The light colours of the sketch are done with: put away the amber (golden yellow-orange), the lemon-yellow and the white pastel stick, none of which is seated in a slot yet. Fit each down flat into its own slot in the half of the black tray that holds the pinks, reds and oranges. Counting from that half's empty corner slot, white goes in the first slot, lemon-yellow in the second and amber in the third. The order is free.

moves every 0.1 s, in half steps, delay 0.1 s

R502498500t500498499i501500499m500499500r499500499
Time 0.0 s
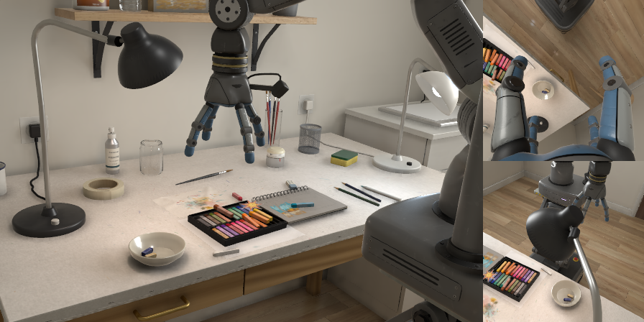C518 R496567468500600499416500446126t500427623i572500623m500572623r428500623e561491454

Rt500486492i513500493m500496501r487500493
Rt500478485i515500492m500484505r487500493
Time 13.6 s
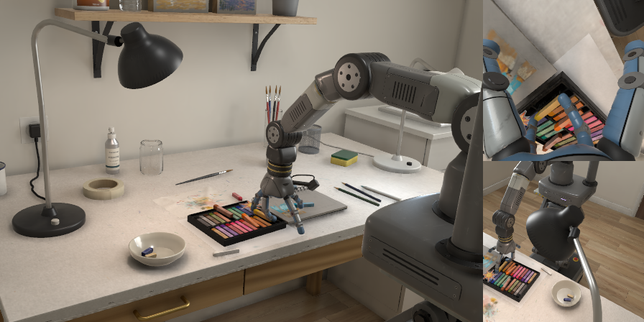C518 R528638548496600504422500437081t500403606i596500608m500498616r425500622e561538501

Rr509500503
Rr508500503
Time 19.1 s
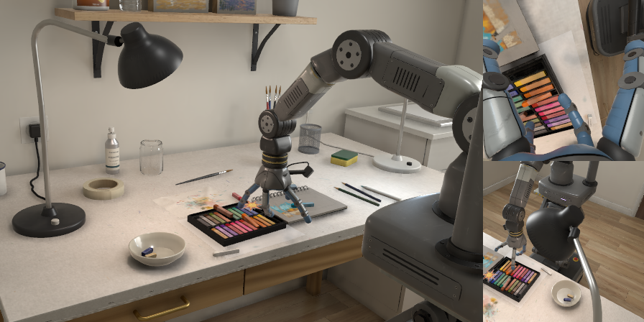C518 R523629534500600500455500411081t500403606i596500608m500498616r417500618e558527496

R454496436502424504500
R456504438502426504500
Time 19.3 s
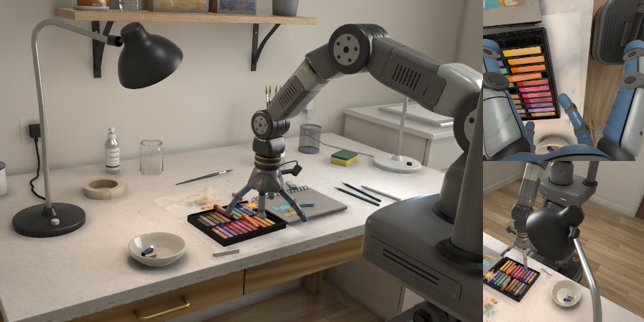C518 R518628527499600501481501402081t500403606i596500608m500498616r417500618e555524492

R460512441502430504500
R467520451500438502500
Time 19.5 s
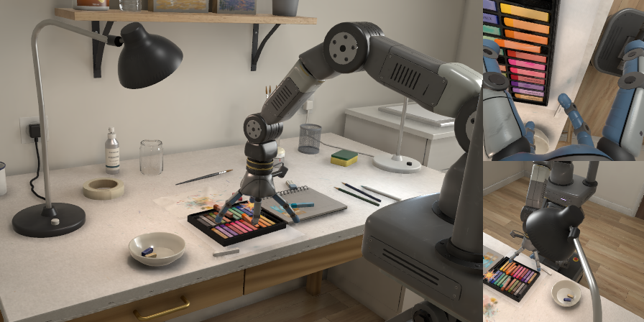C518 R513629521497600501509502400081t500403606i596500608m500498616r417500618e553523489

R474526462500448502500
R486524479500466502500
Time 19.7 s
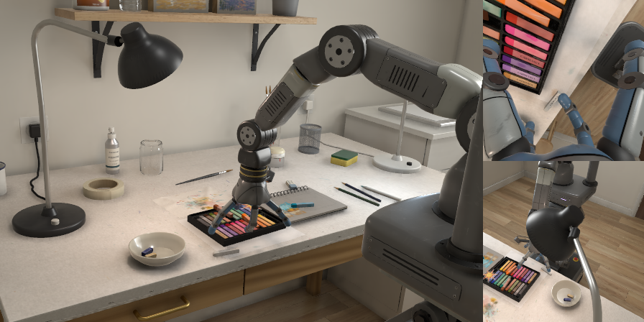C518 R509632516496600501530502405081t500403606i596500608m500498616r417500618e550525486

R495518490500486502500
R500510496500496502500
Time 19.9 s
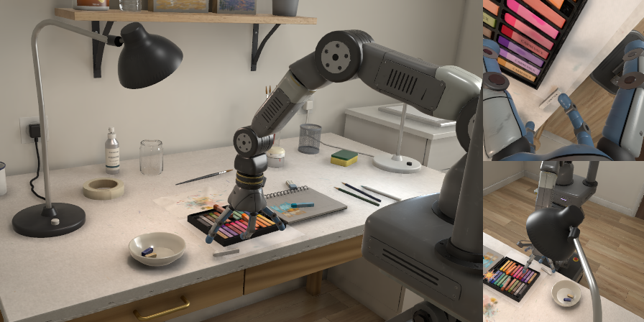C518 R508635514496600501540502409081t500403606i596500608m500498616r417500618e548527485

R502502498
hold
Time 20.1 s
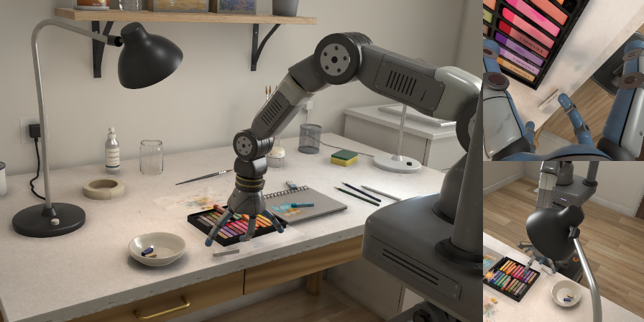C518 R508636514495600501541503409081t500403606i596500608m500498616r417500618e548528485

hold
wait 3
R502506500500502500500
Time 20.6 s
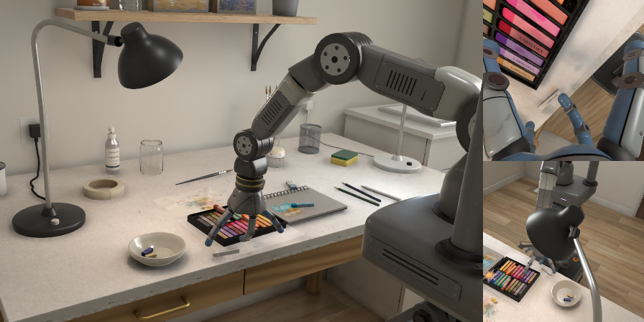C518 R508636514495600501541503409081t500403606i596500608m500498616r417500618e548528485

R502516500
R502520500
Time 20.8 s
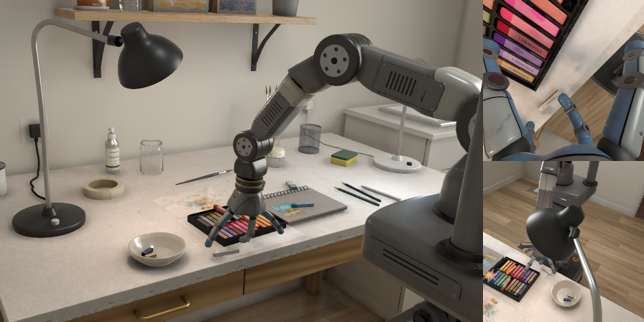C518 R508637514495600501540502409081t500403606i596500608m500498616r417500618e548528485

R502518500
R502512500
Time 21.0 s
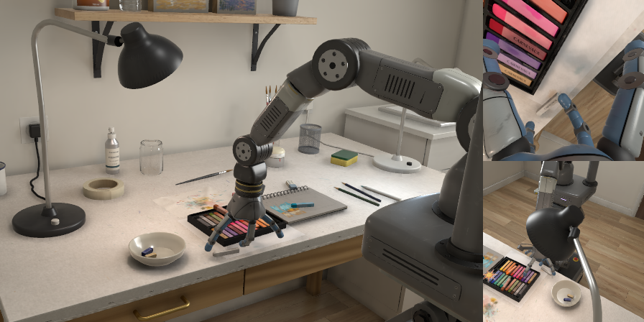C518 R508640514496600501540502408081t500403606i596500608m500498616r417500618e547531486

R502506500
R502502500
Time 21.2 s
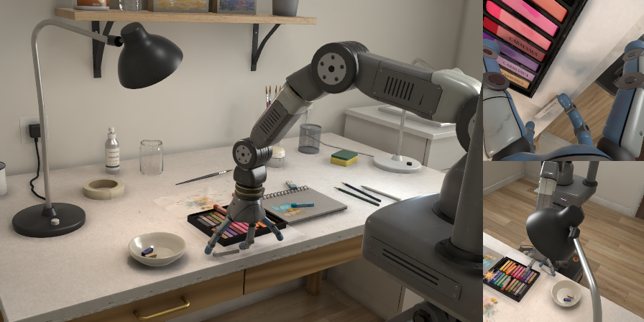C518 R508641514496600501540502408081t500403606i596500608m500498616r417500618e547532486

hold
hold
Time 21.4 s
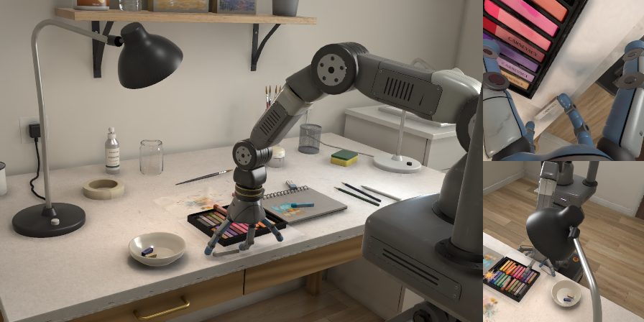C518 R508641514495600501540502408081t500403606i596500608m500498616r417500618e547532486

hold
Rr510500505
Rr509500504
hold
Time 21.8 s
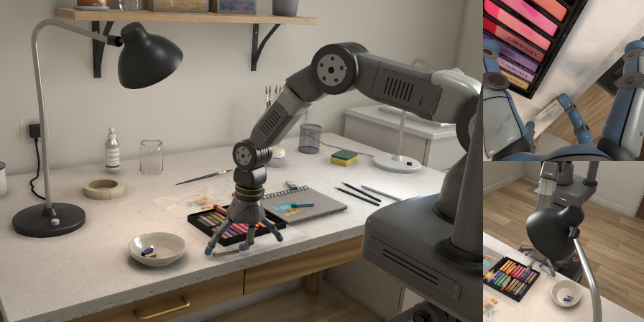C518 R508641514495600501540502408081t500403606i596500608m500498616r419500619e547532486

Rr505500502
Rr505500502
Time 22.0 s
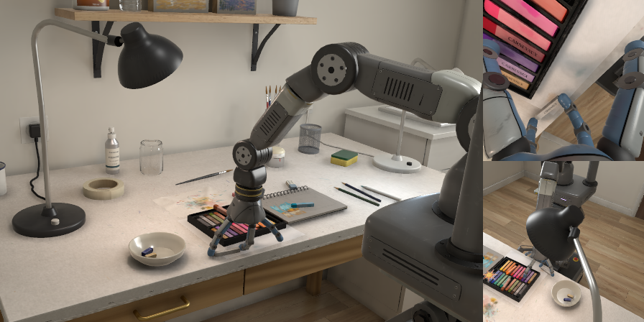C518 R508641514495600501540502408081t500403606i596500608m500498616r425500621e547532486

Rr507500502
Rm500500499r507500502
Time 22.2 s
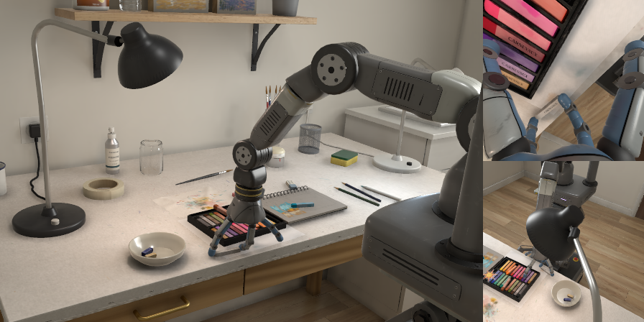C518 R508641514495600501540503408081t500403606i596500608m500498616r426500622e547532486

hold
hold
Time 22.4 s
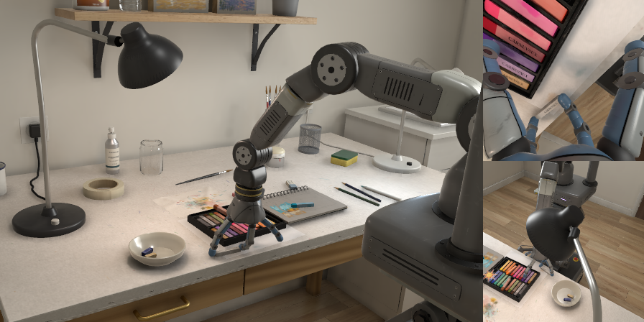C518 R508641514495600501540503408081t500403606i596500608m500498616r427500622e547532486

R502496500m500501500
R502492500500502500500m500502501
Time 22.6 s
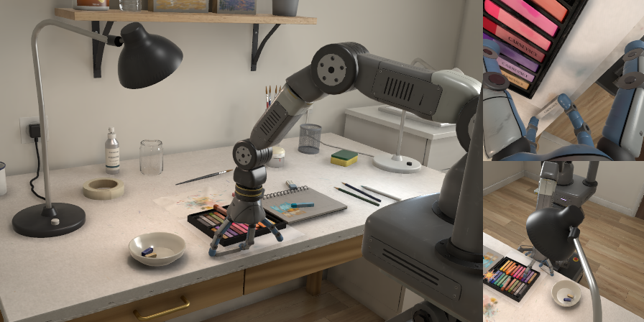C518 R508641514495600501540502408081t500403606i596500608m500497615r428500622e547532486

R504482502500510500500
R506470503500520502500
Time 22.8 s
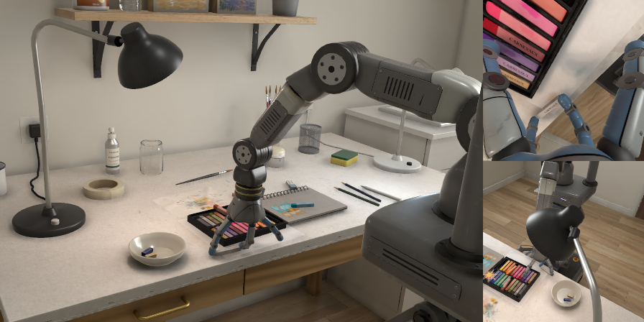C518 R508640514495600501539502408082t500403606i596500608m500498615r428500622e547532486

R511460511502534504500
R516452521502544504500
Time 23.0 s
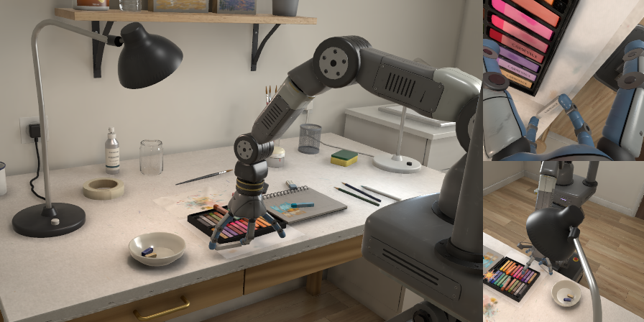C518 R508637515495600501530503405082t500403606i596500608m500499616r428500622e548529486

R528452538501552506500
R535460551501558506500
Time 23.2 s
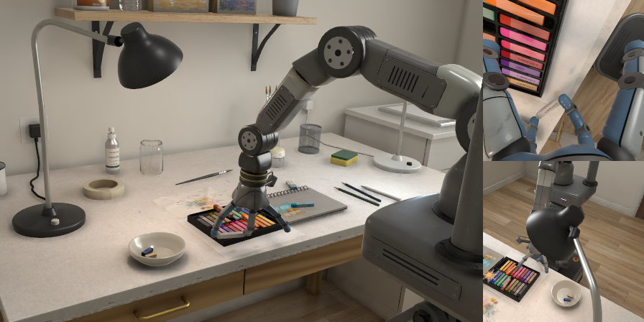C518 R510632518493600503513504401082t500403606i596500608m500499616r428500622e550525486

R542474562501564506500
R547484568501568506500
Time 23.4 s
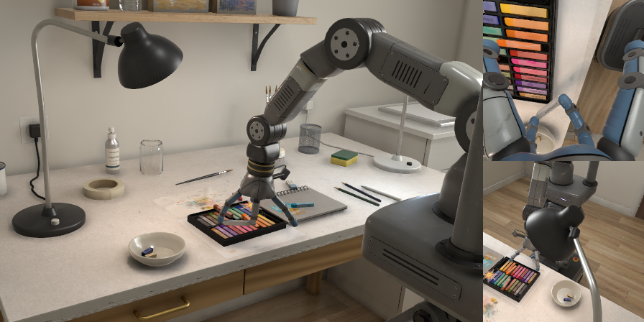C518 R514628524492600505490504401082t500403606i596500608m500499616r428500622e553522488

R547496570501568506500
R547506570501566506500
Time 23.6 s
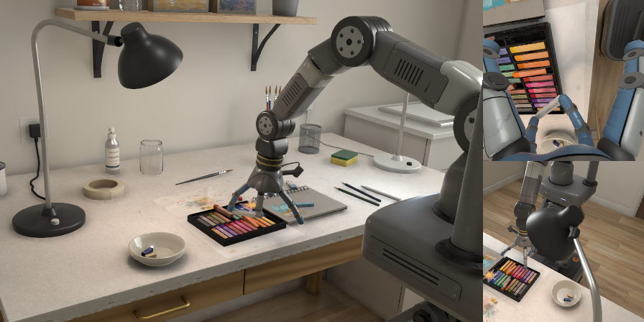C518 R519627531491599507465504407082t500403606i596500608m500499616r428500622e556521491

R542516564503562506500
R538524557503558506500
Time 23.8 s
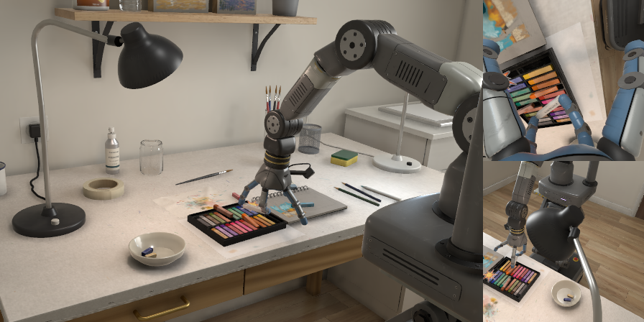C518 R524629539491599509443503418082t500403606i596500608m500499616r428500622e559522495

R530530541501550506500
R521532530500542504500
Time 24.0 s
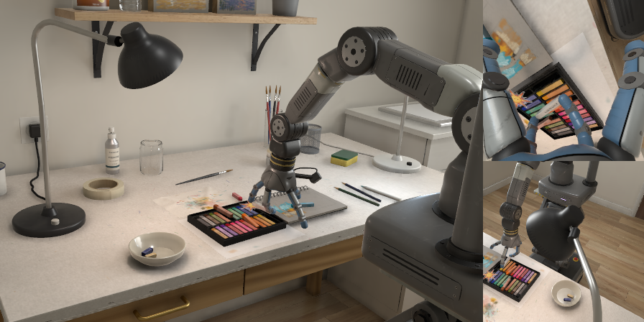C518 R527632545491599512427502431082t500403606i596500608m500499616r428500622e561526498

R514528517502526502500
R507518507
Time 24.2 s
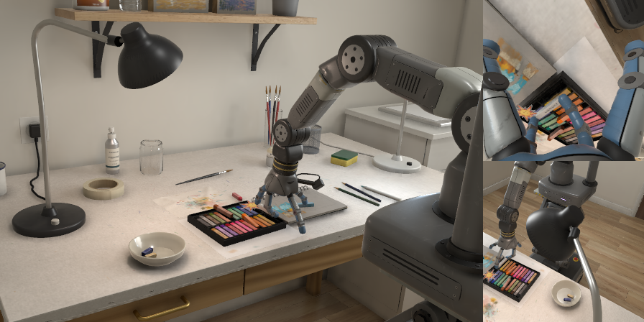C518 R529636548492599513418501442082t500403606i596500608m500499616r428500622e562529500

R502508502
hold
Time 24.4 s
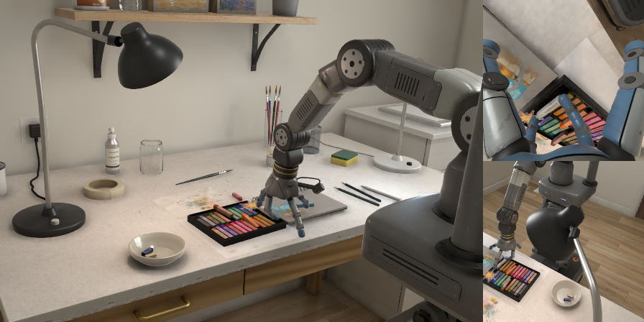C518 R530637548492599514417501444082t500403606i596500608m500499616r428500622e562531501

hold
hold
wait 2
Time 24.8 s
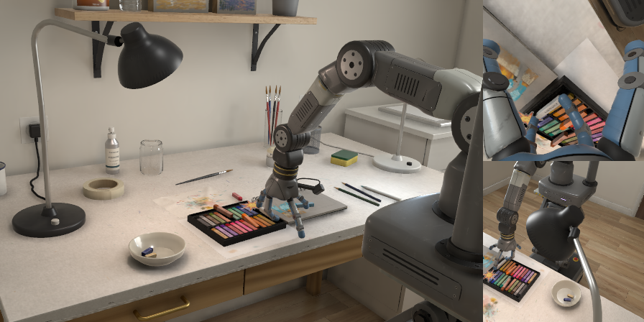C518 R529638548492599514418501443082t500403606i596500608m500499616r428500622e562532501

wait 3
R504500502500496500500
R506502503500494500500
R504502502
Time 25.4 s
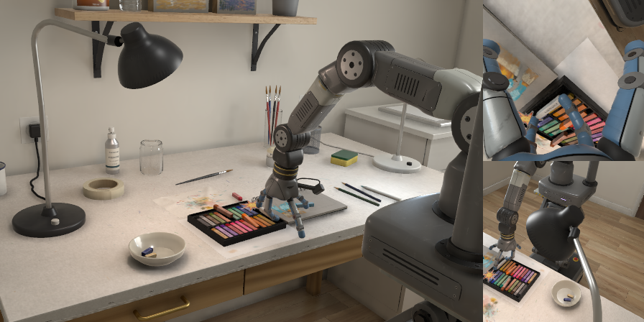C518 R530638548492599514418501443082t500403606i596500608m500499616r428500622e562532501

R502502500
hold
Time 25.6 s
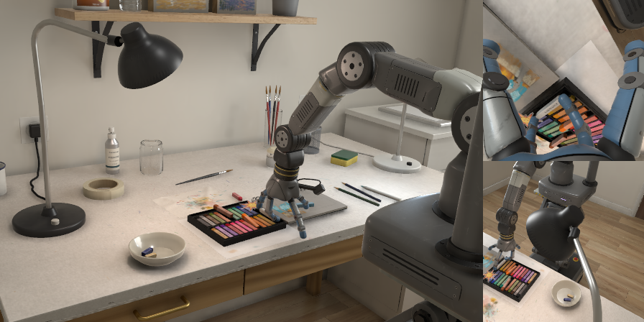C518 R530639549492599513419501441082t500403606i596500608m500499616r428500622e562533501

R500500498
hold
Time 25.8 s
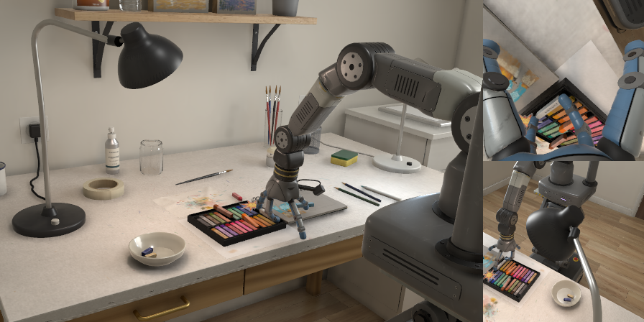C518 R530639548492599513419501441082t500403606i596500608m500499616r428500622e562533501

R502500500
hold
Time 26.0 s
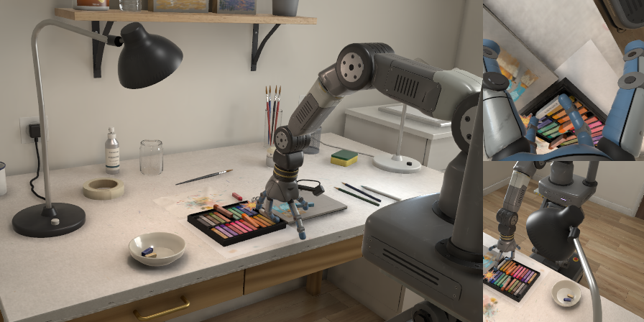C518 R530639548492599514419501441082t500403606i596500608m500499616r428500622e562533501

hold
hold
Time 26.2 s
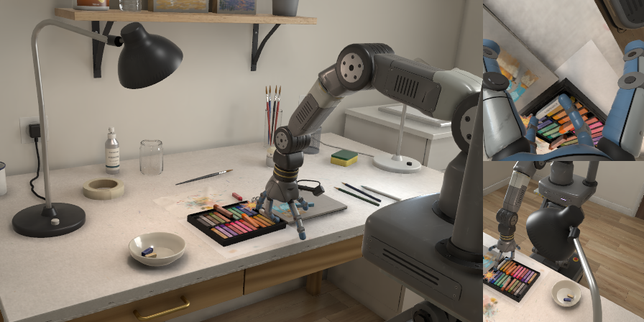C518 R530639549492599514419501441082t500403606i596500608m500499616r428500622e562533501

Rm500498501r491500496
Rm500497500r490500495
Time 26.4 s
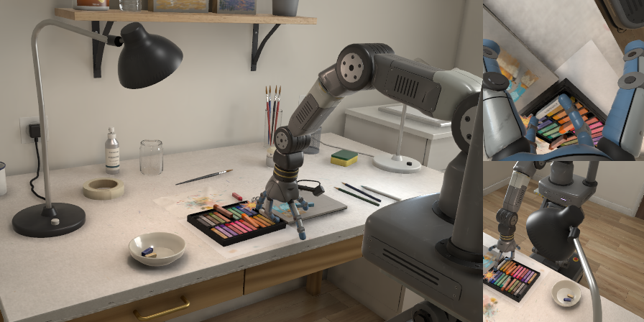C518 R530639549492599514419501441082t500403606i596500608m500499616r428500622e562533501

Rm500496499r490500495
Rm500499499
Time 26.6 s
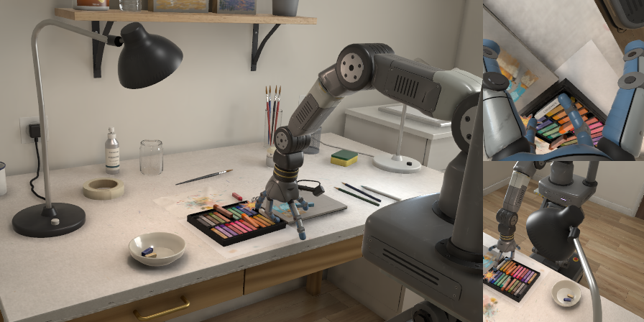C518 R530639548492599514419501441081t500403606i596500608m500498617r422500620e562533501

Rm500501500r499500500
Rr501500501
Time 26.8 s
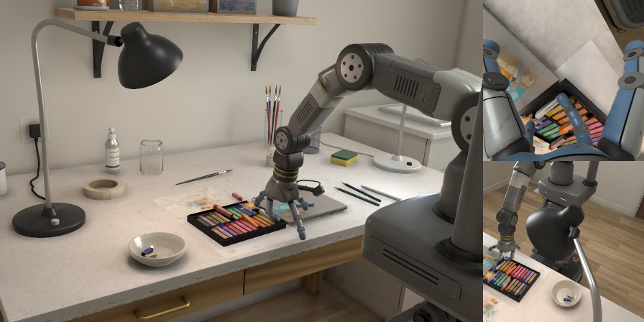C518 R530639548492599514419501441079t500403606i596500608m500496616r417500617e562533501

Rr502500502
Rm500501500
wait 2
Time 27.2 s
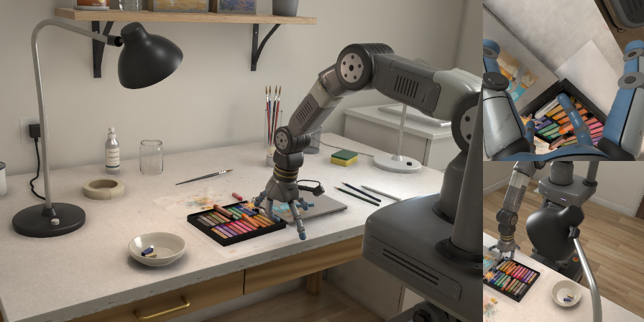C518 R530639548492599514419501441081t500403606i596500608m500497616r418500619e562533501

R504492498487502495500
R508486495479504490500
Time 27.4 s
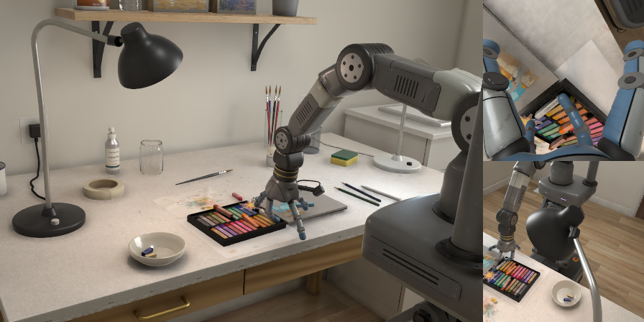C518 R530639548492599512419501441081t500403606i596500608m500498616r419500619e562533501

R509488491481502490500
R511492489487500493500
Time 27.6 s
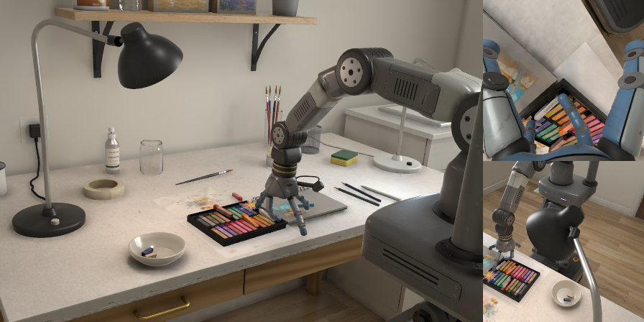C518 R531638548497600504418500443081t500403606i596500608m500498616r419500619e562536502

R511492487493500495500
R511492489495500494500
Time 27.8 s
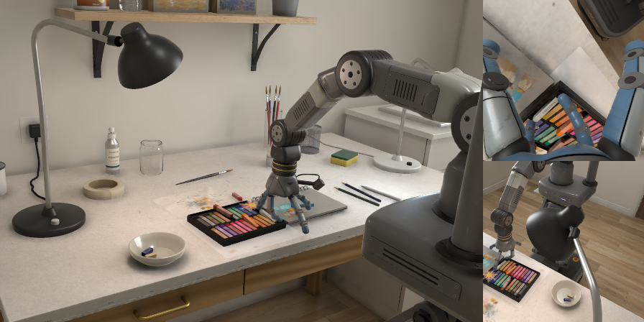C518 R532637546499600500418499442081t500403606i596500608m500498616r419500619e562537502

hold
R504498498498500500500
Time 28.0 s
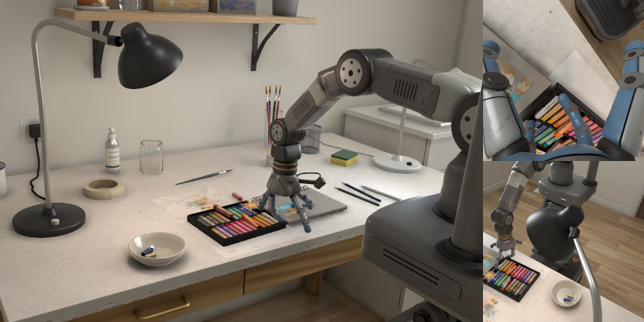C518 R532637545501600499418500442081t500403606i596500608m500498616r419500619e562536502

hold
hold
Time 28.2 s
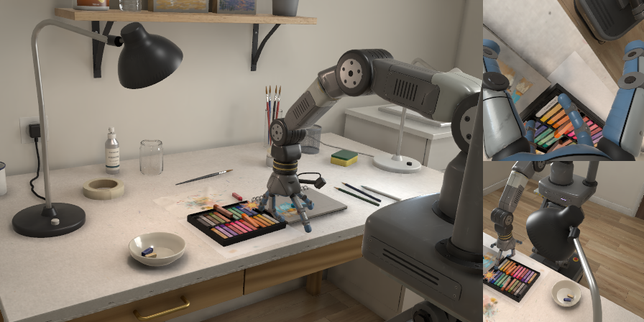C518 R532637545501600498418499442081t500403606i596500608m500498616r419500619e562536502

R502488498
R504476498
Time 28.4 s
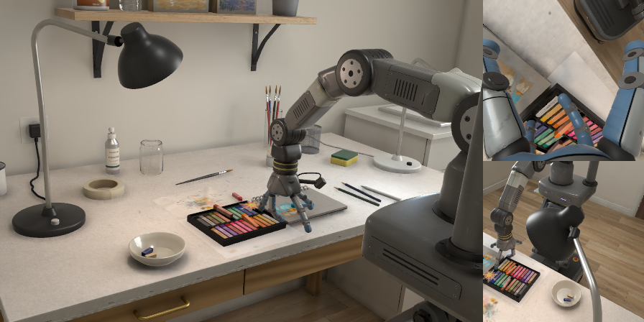C518 R532637545501600498418499442081t500403606i596500608m500498616r419500619e562536502

R506464495
R507456493
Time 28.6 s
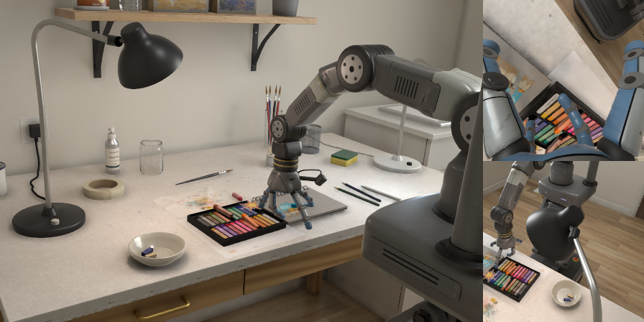C518 R533634545500600498418499443081t500403606i596500608m500498616r419500619e563534501

R509450489
R513450485
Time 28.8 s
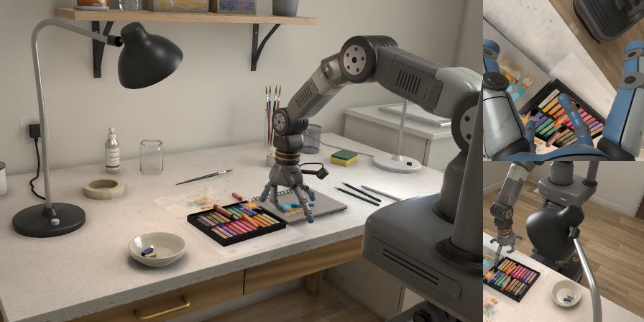C518 R533629544500600498418499443081t500403606i596500608m500498616r419500619e563530501

R514452483
R514458483
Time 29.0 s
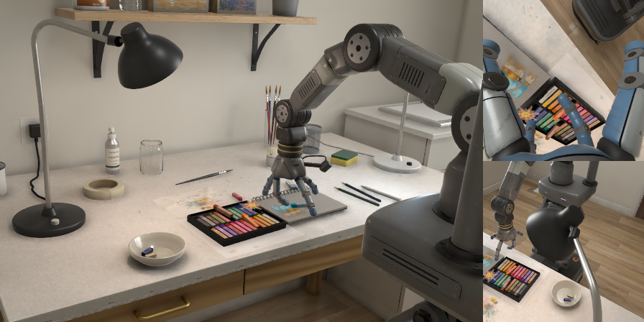C518 R534624542500600499418499443081t500403606i596500608m500498616r419500619e564524500

R511468487
R509480491
